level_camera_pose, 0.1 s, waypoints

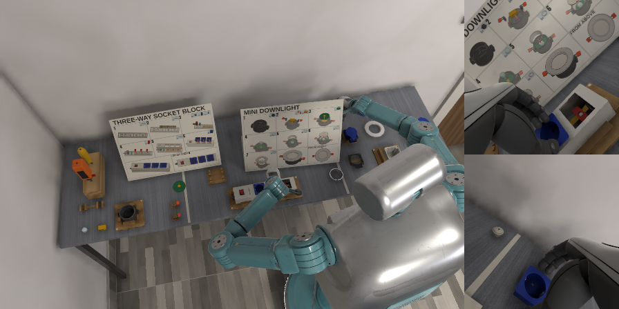R 436 1473 1048, -15 99 -1, -9 0 100, 67, tips 15 6 124, 21 88 125, 4 88 125. L 109 1424 663, 0 100 0, 9 0 -100, 28, tips 15 -25 124, 21 -68 125, 4 -68 125. Base. Camera 1498, -4 87 49, 100 4 0
R609868512485599499491500600067t500500500i500500500m500500500 L527856416500600500509500400028t500500500i500500500m500500500 B500500500

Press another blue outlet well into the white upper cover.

L527859416499600499509500400030t500501500i500497501m500498501
